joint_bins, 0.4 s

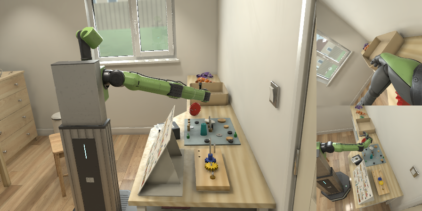R joints -16 77 54 52 165, 467 -592 171, 58 80 -14, 78 -60 -16, 96, tips 15 -19 120, 21 113 120, 4 113 122, -13 114 118. Torso joints 622. Base. Camera -1452 -606 737, 94 13 -32, 11 -99 -6

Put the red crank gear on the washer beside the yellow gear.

128 128 129 126 128 255 128 128 128 128 128 128 128 128 128 128 128 128 128 128 128 109
